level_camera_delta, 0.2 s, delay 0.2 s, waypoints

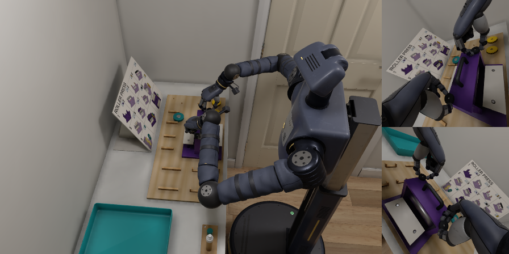R 86 1183 1213, 0 100 0, -96 0 -28, 19, tips 15 29 124, 24 62 125, 6 65 125, -10 40 62, -21 39 56. L 21 1180 1049, 0 100 1, 64 1 -77, 11, tips 14 -27 124, 15 -64 124, 6 -43 72, -10 -40 63, -21 -39 57. Base. Camera 2147, 0 73 68, 100 0 0

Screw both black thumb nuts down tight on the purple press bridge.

R500500501500553500502t500499500i501502500m501502500r500500501l500500500 L499501500499587500489t502484495i502514496m500500495r500500496l501499498 B500500500
